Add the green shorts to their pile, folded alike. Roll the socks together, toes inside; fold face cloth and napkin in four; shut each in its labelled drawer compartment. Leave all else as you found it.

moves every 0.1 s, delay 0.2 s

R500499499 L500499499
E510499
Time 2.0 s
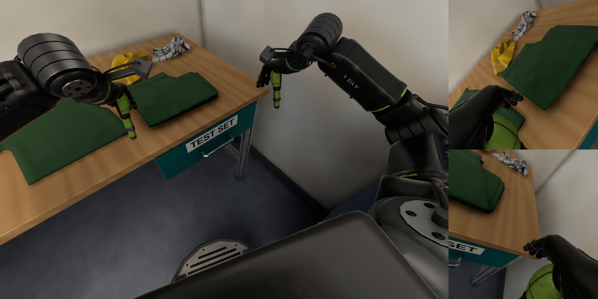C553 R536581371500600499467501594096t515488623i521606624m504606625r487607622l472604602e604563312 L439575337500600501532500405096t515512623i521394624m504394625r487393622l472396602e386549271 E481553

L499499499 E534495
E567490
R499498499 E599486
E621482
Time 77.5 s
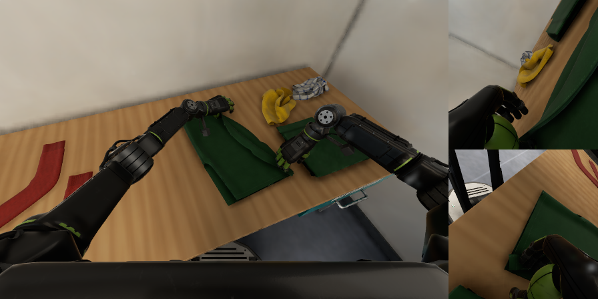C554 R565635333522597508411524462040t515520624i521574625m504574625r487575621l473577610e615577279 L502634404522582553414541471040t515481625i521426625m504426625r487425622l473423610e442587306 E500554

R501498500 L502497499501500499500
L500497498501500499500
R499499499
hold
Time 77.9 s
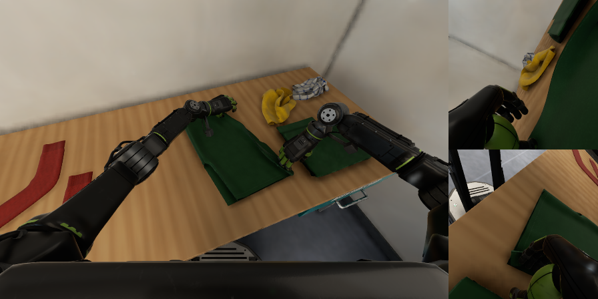C554 R567635334523597508411524462040t515520624i521574625m504574625r487575621l473577610e616577279 L505633405523580555414543472040t515481625i521426625m504426625r487425622l473423610e444587306 E500554

hold
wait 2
R503492500 L501492499
R507484502t500499500 L503484499t500501500i500499500m500499500
R506476502e504488502 L503475497499499500500
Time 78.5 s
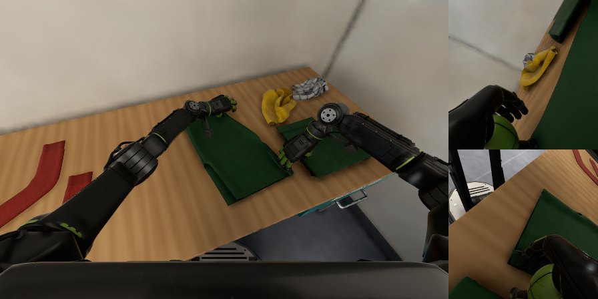C554 R567635334523597508411524462040t515520624i521574625m504574625r487575621l473577610e616577279 L505633405523580555414544472040t515481625i521426625m504426625r487425622l473423610e444588306 E500554

R503472501500502501500t500497500i500503500m500503500r500503500l500503500 L501471494498498500500t500503500i500497500m500497500r500497500l500497500
R499476502500507503500 L497476491496494498500
R497484503500511504500t500495500i500504500m500505500r500505500l500504500 L494485488493491497500t500504500i500496500m500496500r500495500l500496500
R495488505501512504500i500503500 L492489483491490496500e475493499
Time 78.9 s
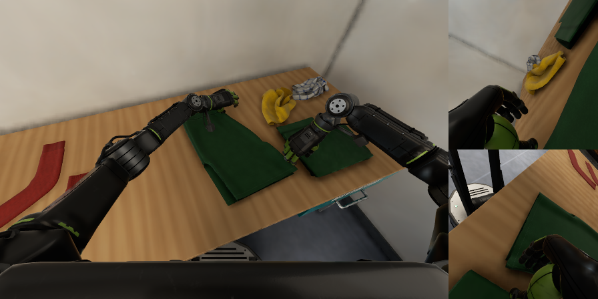C554 R570626335522597508410524463041t515519624i521575625m504575625r487575621l473578610e617573280 L506624404522581555415543470042t515482625i521425626m504425625r487425622l473422610e438584307 E500554

R494488507501512503500 L491488480492490496500e477503493
R492487509500512503500t501497500i500503500m500503500r500503500l500503500 L488488476492490496500t500504500i500497500m500497500r500497500l500497500e478511488
R490485511501512504500 L484487473491489496500t500503500
R489485513501513504500t500496500i500504500m500504500r500504500l500504500 L482487470491489496500t500505500i500496500m500496500r500496500l500495500
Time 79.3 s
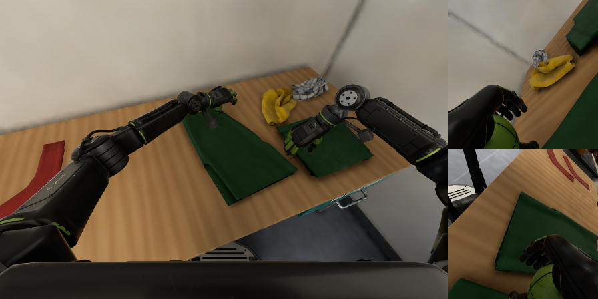C554 R568620337518598505404519480050t514514624i521579625m504580625r487580621l473582610e619571279 L503619398518585549422543454049t515485625i521421625m504421625r487420622l473419610e426582306 E500554

R488487513501513504500 L482487469492489496500i500497500m500497500
R487488514501513504500t500495500i500505500m500504500r500504500l500504500 L482488469492489497500t500505500i500495500m500495500r500496500l500496500
R487488515501513504500 L483489469491489497500t500503500r500497500
R486490515501513505500t500495500i500505500m500505500r500505500l500502499 L485491471491488496500t500504500i500495500m500495500r500495500l500497499
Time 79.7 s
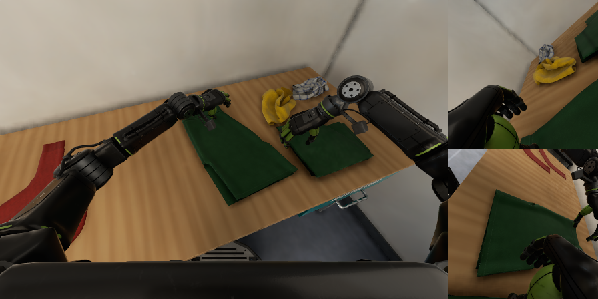C554 R564615342513599503401514497057t515511624i521582625m504583625r487583621l473586610e617571281 L497614387517590541432541439057t515489625i521418626m504417625r487417622l473414610e416588299 E500554

R486493514501513505500l500503499 L487494473491488496500t500503500
R487496512500513504500t500496500i500504500m500504500r500504500l500504499 L490497476491489497500t500504500i500497500m500496500r500496500l500497499
R487498511500513503500i500502500 L493498480491488498500i500498500m500498500
R487498511500513502500t500497500i500503500m500503500r501503500l500502499 L495499482492487499500t500503500i500497500m500497500r500497500l500497499
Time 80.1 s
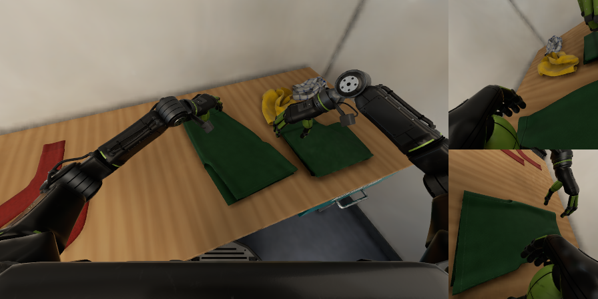C554 R558611349507600502402507517067t515506624i521588625m504588625r487588622l473589609e615572284 L490610374515593533447536423066t515494625i521412626m504412625r487412622l473410609e410592292 E500554

R486499510499513502500 L496499483493487500500
R485499510499513502500t500497500i500503500m500503500r500503500l499503499 L496499484494487500500t500503500i500497500m500497500r500497500l500498499
R485499510499513502500 L496499484494487499500
R484499510499512502500t500497500i500503500m500503500r500503500l499505498 L496499485493487499500t500503500i500497500m500497500r500497500l500497499e507502502
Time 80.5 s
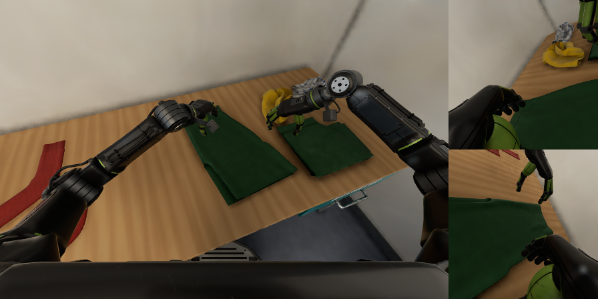C554 R552610355503600499408503539074t515502624i521592625m504592625r488592622l473591608e613573286 L486610364512597523466526410074t515497625i521409626m504408625r487408622l472407608e411594291 E500554

R483500509499512502500 L496500485493487500500m500498500e508501504
R482500509500513502500t500497500i500502500m500503500r500503500l500503499 L497500486494487500500t500503500i500497500m500497500r500497500l499495498
R482500510500513502500e491500509 L498500487494487500500
R481500510499512502500t500497500i500503500m500502500r500502500l500503499 L498500487493487499500t500503500i500498500m500497500r500498500l500498499
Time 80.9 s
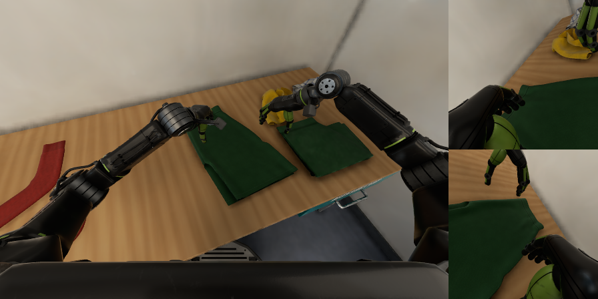C554 R545610360499600497417501556081t515499624i521595625m504595625r488595622l472595607e609575290 L485610357510598516486517403080t515501625i521405626m504405625r487405622l473405607e414596291 E500554

R482501510499512502500i500502500l500502499 L499502487493487499500
R482502508499512502500t500498500i500502500m500502500r500502500l500502499 L499502489494488500500t500502500i500498500m500498500r500498500l500498499
R483501507499511502500i500501500 L500501491495489500500
R486501506500509501500i500501500m500502500r500502500 L500501492496491500500t500501500m500499500r500498500
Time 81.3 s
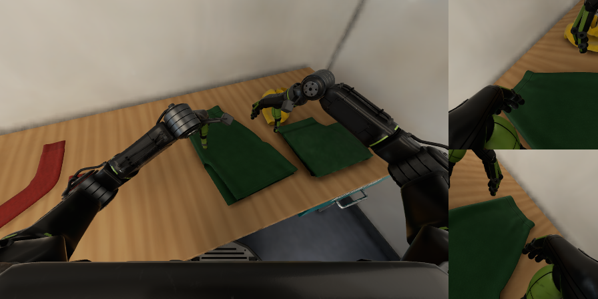C554 R537611365495600496429500571087t515496624i521598625m504597625r488598622l472597606e604575293 L484611351509599508506507400087t515504625i521403626m504402625r487402622l472403606e419598292 E500554

R490501504500506501500i500501500 L500501494496494500500m500499500
R494500502500504501500 L500501496498496500500
hold
hold
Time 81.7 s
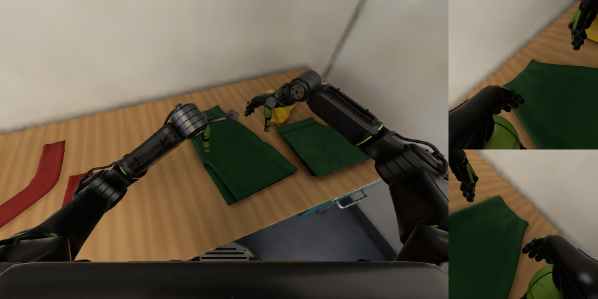C554 R531612368493600495439499579089t515495624i521599625m503599625r487599622l472598605e600577296 L484612348508600503519501402089t515505625i521401626m504401625r487401622l472402606e423600292 E500554

hold
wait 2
L500499500
hold
L500499500
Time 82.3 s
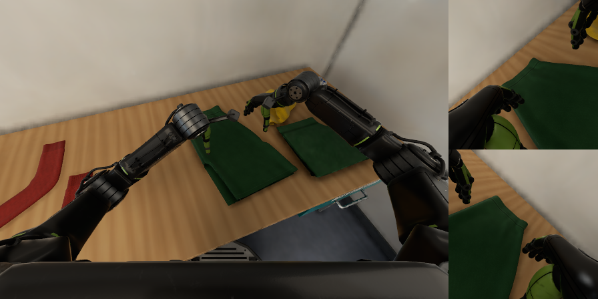C554 R530612368492600495441499581090t515495624i521599625m503599625r487600622l472598605e600577296 L484612348508600502521500402090t515506625i521401626m504401625r487400622l472402606e424600292 E500554

R499499499
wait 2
R500505499 L500505499
R500512498500500499500 L502512498
R501519497 L504519498499500500500
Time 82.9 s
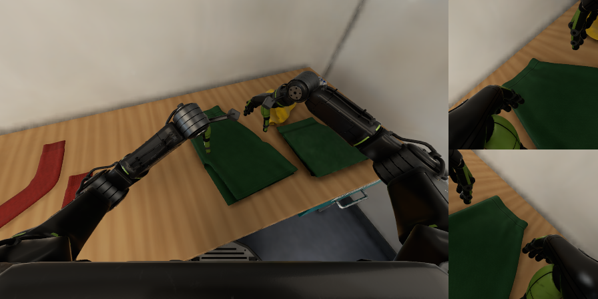C554 R530612368492600495441499581090t515495624i521599625m503599625r487600622l472598605e600577296 L485612348508600502521500402090t515506625i521401626m504401625r487400622l472402606e424600293 E500554

R501523498 L506523499499499500500
R501526498500501499500 L506526499
R501526497 L506526499e501506494
R501524497 L505523499500500501500
